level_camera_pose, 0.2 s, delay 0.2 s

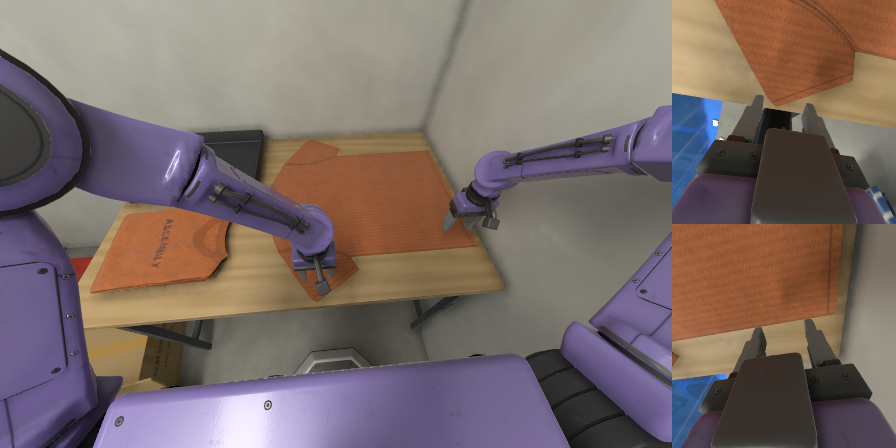R 357 545 378, 0 100 0, 100 0 9, 57. L -49 550 231, 0 100 0, 100 0 9, 57. Base. Head -5 55. Camera 1439, 0 82 57, 100 0 0
R589636345500600500600500509057 L488637308500600500600500509057 B500500500 E500500

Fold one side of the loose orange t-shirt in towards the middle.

R598651344500600500600500509057 L489651307500600500600500509057 E501500
